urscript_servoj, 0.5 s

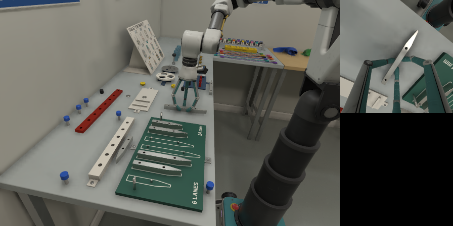R joints 82 51 -118 127 63 -67 -10, 418 -183 16, 0 0 -100, -4 100 0, 23, tips 0 -11 201, 17 12 200, -18 12 199. Torso joints 474. Base. Camera 378 591 473, 11 -84 -54, -98 -17 7
servoj([1.4335, 0.8974, -2.0581, 2.2197, 1.1071, -1.1692, -0.1674])
rq_move(222)
set_thumb([0.000, -0.011, 0.201])
set_index([0.017, 0.012, 0.200])
set_middle([-0.018, 0.012, 0.199])
set_torso([0.474])
set_base([0.000, 0.000, 0.0000])

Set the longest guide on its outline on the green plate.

servoj([1.4351, 0.9034, -2.0585, 2.2225, 1.1063, -1.1693, -0.1705])
rq_move(243)
set_thumb([0.000, 0.010, 0.193])
set_index([0.015, -0.004, 0.197])
set_middle([-0.016, -0.003, 0.196])
set_base([0.000, 0.000, -0.0001])
